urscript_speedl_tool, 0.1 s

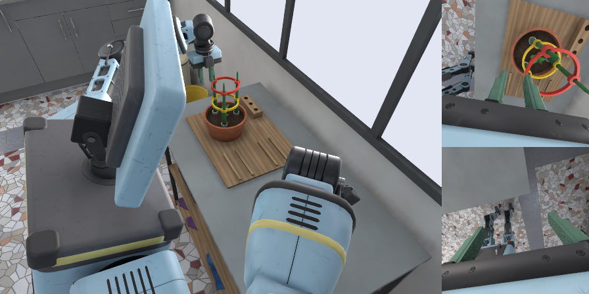R 122 551 275, 0 100 0, 42 0 -91, 110. L -64 676 1015, 1 100 -1, 91 -1 41, 29. Base. Camera 986, -1 72 69, 100 1 0

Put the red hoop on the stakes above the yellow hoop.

speedl(in_tool([0.000, 0.000, 0.000, 0.00, 0.00, 0.00]), a=5) # right
rq_move(0) # right
speedl(in_tool([-0.122, -0.163, -0.088, -0.02, 0.01, -0.03]), a=5) # left
rq_move(95) # left
set_base([0.000, 0.000, 0.00])
